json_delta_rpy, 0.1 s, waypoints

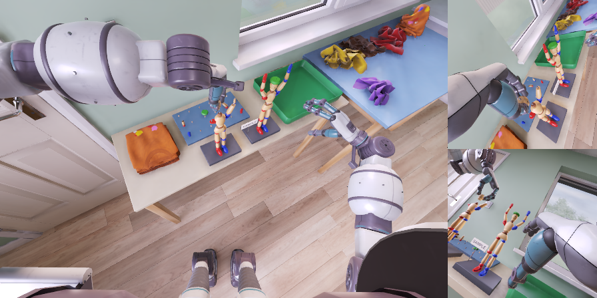R 591 -353 895, 56 66 -50, 33 38 87, 119, tips 21 -14 152, 30 130 154, 6 130 154. L 540 27 1055, 1 -1 -100, -99 17 -1, 17, tips 21 -39 153, 34 -76 155, 9 -78 155. Base. Camera 122 1 1507, 47 0 -88, 1 -100 0

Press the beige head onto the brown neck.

{"right": {"position": {"x": -0.1, "y": 0.0, "z": 0.3}, "rotation": {"roll": -0.1, "pitch": 0.1, "yaw": -0.2}, "thumb": {"thumb_x": 0.0, "thumb_y": 0.1, "thumb_z": 0.0}, "index": {"index_x": 0.1, "index_y": -0.1, "index_z": 0.0}, "middle": {"middle_x": -0.1, "middle_y": -0.1, "middle_z": 0.0}}, "left": {"position": {"x": 0.0, "y": -0.1, "z": 0.0}, "rotation": {"roll": 0.0, "pitch": 0.1, "yaw": 0.0}, "grip": 0.03, "thumb": {"thumb_x": 2.0, "thumb_y": -17.5, "thumb_z": -5.1}, "index": {"index_x": -1.8, "index_y": 9.2, "index_z": -2.9}, "middle": {"middle_x": -0.8, "middle_y": 8.2, "middle_z": -3.1}}, "base": {"forward": -0.3, "left": 0.1, "turn_left": 0.0}}
